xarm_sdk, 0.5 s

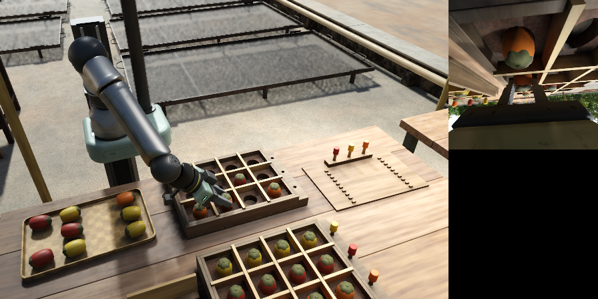R 597 252 70, 1 70 -71, -100 2 0, 36. Base. Camera 1307 -20 802, -75 29 -59, 37 93 -1
arm.set_servo_cartesian([596.6, 252.0, 69.5, 179.7, 44.6, -91.5])
arm.set_gripper_position(280)
base.move(0.0, 0.0, 0.0)

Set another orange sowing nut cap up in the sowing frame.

arm.set_servo_cartesian([596.0, 252.3, 56.4, 179.8, 44.5, -91.5])
arm.set_gripper_position(396)
base.move(0.0, 0.1, 0.0)
